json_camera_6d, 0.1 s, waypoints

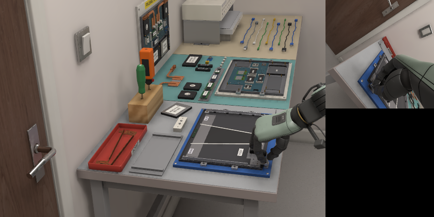R 295 132 1403, 4 66 75, -98 -11 15, 0, tips 19 47 149, 30 66 150, 9 65 150, -13 51 67. Base. Camera 753, -5 -91 -42
{"arm": {"position": [0.295, 0.132, 1.403], "rotation": [-0.183, 0.740, -0.647, -0.982, -0.113, 0.149], "gripper": 0.000, "thumb": [0.019, 0.047, 0.149], "index": [0.030, 0.066, 0.150], "middle": [0.009, 0.065, 0.150], "ring": [-0.013, 0.051, 0.067]}, "base": [0.000, 0.000, 0.000]}

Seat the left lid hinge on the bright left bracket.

{"arm": {"position": [0.295, 0.128, 1.401], "rotation": [-0.184, 0.745, -0.642, -0.982, -0.113, 0.152], "gripper": 0.000, "thumb": [0.020, 0.055, 0.146], "index": [0.030, 0.064, 0.149], "middle": [0.008, 0.062, 0.149], "ring": [-0.013, 0.051, 0.068]}, "base": [0.000, 0.000, 0.000]}
